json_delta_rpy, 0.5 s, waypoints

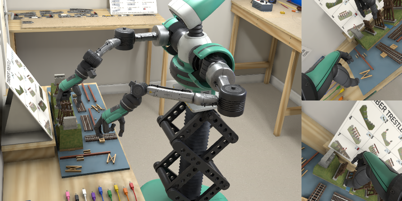R 624 119 161, 0 2 -100, 100 0 0, 39, tips 15 10 125, 15 84 125, 6 44 74, -10 39 65, -22 39 60. L 488 327 133, -1 0 -100, -99 17 1, 59, tips 15 -11 125, 24 -85 126, 6 -86 125, -10 -40 66, -21 -39 60. Base. Camera 777 1657 981, -28 -84 -46, -96 29 6

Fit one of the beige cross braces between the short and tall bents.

{"right": {"position": {"x": -45.8, "y": -136.1, "z": 38.0}, "rotation": {"roll": -0.4, "pitch": 0.2, "yaw": 0.0}, "thumb": {"thumb_x": 0.0, "thumb_y": -0.5, "thumb_z": 0.0}, "index": {"index_x": 0.0, "index_y": -0.2, "index_z": 0.0}, "middle": {"middle_x": 0.0, "middle_y": 0.1, "middle_z": -0.6}, "ring": {"ring_x": 0.0, "ring_y": 1.0, "ring_z": 0.4}, "little": {"little_x": 0.2, "little_y": 0.0, "little_z": 0.1}}, "left": {"position": {"x": -3.8, "y": -1.6, "z": -83.8}, "rotation": {"roll": -0.3, "pitch": 0.0, "yaw": -9.7}, "grip": 0.42, "thumb": {"thumb_x": 0.0, "thumb_y": -8.2, "thumb_z": -0.6}, "index": {"index_x": 0.0, "index_y": 10.1, "index_z": 0.0}, "middle": {"middle_x": 0.0, "middle_y": 10.4, "middle_z": 0.1}, "ring": {"ring_x": -0.1, "ring_y": 0.0, "ring_z": -0.5}, "little": {"little_x": 0.2, "little_y": 0.1, "little_z": 0.0}}, "base": {"forward": 0.0, "left": -0.1, "turn_left": 0.0}}
